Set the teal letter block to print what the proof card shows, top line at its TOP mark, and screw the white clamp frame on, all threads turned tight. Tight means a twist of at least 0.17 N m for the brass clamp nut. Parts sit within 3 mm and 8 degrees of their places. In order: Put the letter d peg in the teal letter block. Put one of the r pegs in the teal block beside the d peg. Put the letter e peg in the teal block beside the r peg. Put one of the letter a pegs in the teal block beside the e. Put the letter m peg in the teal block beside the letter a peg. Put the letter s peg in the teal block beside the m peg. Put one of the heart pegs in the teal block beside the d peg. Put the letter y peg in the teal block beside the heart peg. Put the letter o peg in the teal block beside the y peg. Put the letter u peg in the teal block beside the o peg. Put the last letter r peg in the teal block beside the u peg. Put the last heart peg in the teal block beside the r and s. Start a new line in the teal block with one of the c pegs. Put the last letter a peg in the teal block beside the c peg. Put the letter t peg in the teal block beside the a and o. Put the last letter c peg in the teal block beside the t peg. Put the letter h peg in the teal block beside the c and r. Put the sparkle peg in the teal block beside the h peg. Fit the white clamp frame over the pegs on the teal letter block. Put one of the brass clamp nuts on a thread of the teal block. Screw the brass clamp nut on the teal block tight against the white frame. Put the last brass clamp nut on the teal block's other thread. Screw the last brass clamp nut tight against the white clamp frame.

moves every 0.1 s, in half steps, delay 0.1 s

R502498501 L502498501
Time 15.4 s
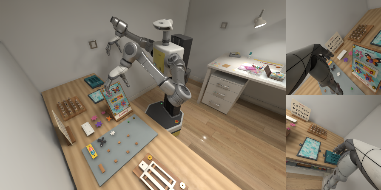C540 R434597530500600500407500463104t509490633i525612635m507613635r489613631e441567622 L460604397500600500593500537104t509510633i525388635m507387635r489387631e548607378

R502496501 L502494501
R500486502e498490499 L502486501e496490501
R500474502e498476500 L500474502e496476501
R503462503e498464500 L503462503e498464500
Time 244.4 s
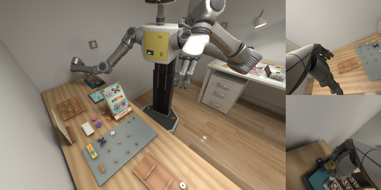C540 R343666557500600499534501594030t515527634i526574636m506574635r489545563e415623502 L538561350500600501554499584104t509510633i525388635m507387635r489387631e621564386

R502498501502388501500e582568501
R504500501500388502500r500500503
R504500501500390502500
R502498501500390502500r500500501
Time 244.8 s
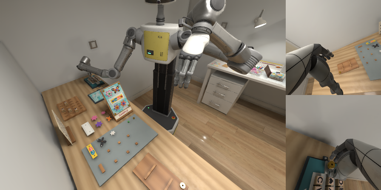C540 R343666557501600500453501588031t515527634i526575636m507574635r489543570e432637502 L538561350500600500554499584104t509510633i525388635m507387635r489387631e621564386

R501498504499390502500e529544571
R501498504499390502500
R501498504497388503500
R501498504496388501500t500501500i500497500m500498500
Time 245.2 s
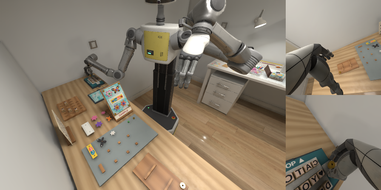C540 R343666557501600502403500526031t515527634i526575636m507574635r489543571e438646516 L538561350500600501554499584104t509510633i525388635m507387635r489387631e621564386

R501496504496388501500t501505500i500494499m500495500
R500496502496396501500t501508500i500493499m500492500e470488606
R503498503496436501500t501509500i500494500m500495500
R502498501496476501500t500499500m500495500
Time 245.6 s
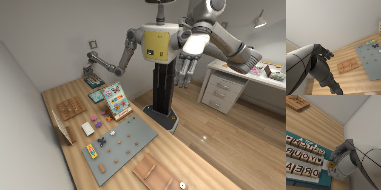C540 R343666557500600502415501447022t515531634i526569635m507570635r489543571e435647540 L538561351500600500554500584104t509510633i525388635m507387635r489387631e621564386

Rt500501500i500501500m500499500
R502498500498508499500t500505499i499499499m500497499
R502500501498546499500t501511497i499497498m499496498r500500497
R500500502498588500500t501510497e526512410
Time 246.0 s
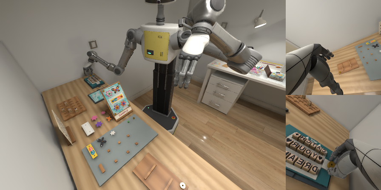C540 R343666557500600501419500441020t515531635i526568635m507568636r489543571e434646542 L537561350500600501554499584104t509510633i525388635m507387635r489387631e620564386

R502498500500606502500t501510497i500496499m500495498r500500497
R501498498502610500500t501510497r500500497
R500498498504612499500t501510497i499495499m500495498r500500497
R500498498504610499500t500510498r500500497
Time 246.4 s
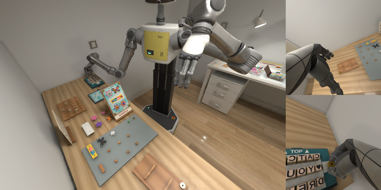C540 R343666557500600498400500509017t516534634i526567635m507567635r489543567e438647522 L538561350500600500554500584104t509510633i525388635m507387635r489387631e620564386

R500498498504610499500t500510498r500501497
R500498498504610499500t500510497r500501497
R498498499504610499500t500510497r500501497
R498498500504610499500t500510497r500501498
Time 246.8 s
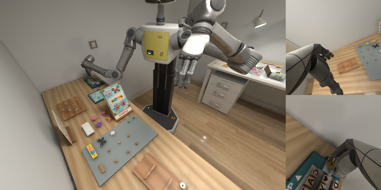C540 R343666557500600498440501580017t516534634i526567635m507567635r489544563e434638503 L538561350500600500554500584104t509510633i525388635m507387635r489387631e620564386

R498498500504612499500t500510498r500501498
R498498500502612500500t500510498r500501499
R499498502501610498500t500510498r500502499
R499498502501610498500t500507498i499496499m500496499r500501500
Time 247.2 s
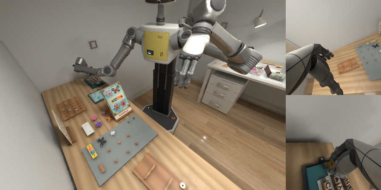C540 R343666557499600499519501598017t516534634i526567635m507567635r489545561e419626500 L538561350500600500554500584104t509510633i525388635m507387635r489387631e621564386

R499498502500610498500t500503499i500499499m500499499r500499500
R500496502500602500500t500500499i500501500m500501500
R500496502500564498500t500499500
R500496502498516499500t500499500i500501500
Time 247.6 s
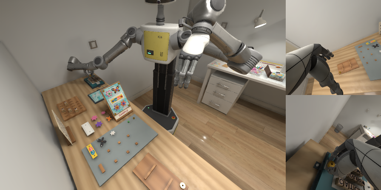C540 R343666557500600501584500555019t516533634i526568635m507568635r489545560e401609511 L538561350500600500554500584104t509510633i525388635m507387635r489387631e621564386

R502496501498458500500t500499500i500501500m500501500
R504498501498414500500t500497500i500503500m500502500
R504498499500394500500t499495500i500505500m500506499r500499503e582578437
R502498500500388502500r500499506
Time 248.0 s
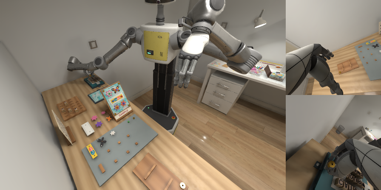C540 R343666557500600499569500572022t515531634i526570635m507570636r489545560e405614508 L537561350500600500553499584104t509510633i525388635m507387635r489387631e621564386

R502496500502390501500m500503500r500500507
R504498501502390501500r500499506
R504498501500388502500t500499500r500499505
R502498501500388502500
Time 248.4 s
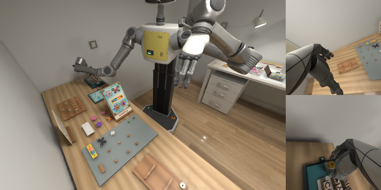C540 R343666557501600499493501600031t515527634i526574635m507575635r489544568e424630500 L538561350500600500554499584104t509510633i525388635m507387635r489387631e621564386

R502498501500390502500
R502498501500390502500
R501498504499390502500e528544567
R501498504499390502500
